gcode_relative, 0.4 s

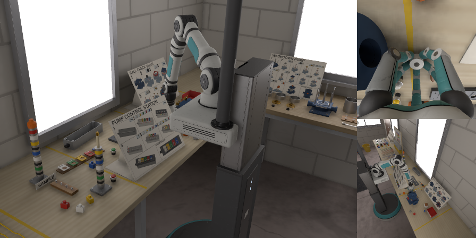R 452 -259 795, 1 0 -100, 82 58 1, 27, tips 0 -23 147, 22 -7 147, 13 18 147, -11 16 147, -20 -6 147. Base. Camera -506 1332 1744, 44 -79 -43, -86 -51 4

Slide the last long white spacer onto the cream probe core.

G91 G1 X5.2 Y2.0 Z33.5 A0.0 B0.0 C0.2 S8.9
M100 (thumb) 0.0 16.2 -8.0
M100 (index) -20.7 7.3 -12.5
M100 (middle) -14.3 -18.6 -12.6
M100 (ring) 10.2 -14.6 -12.5
M100 (little) 22.5 7.3 -13.4
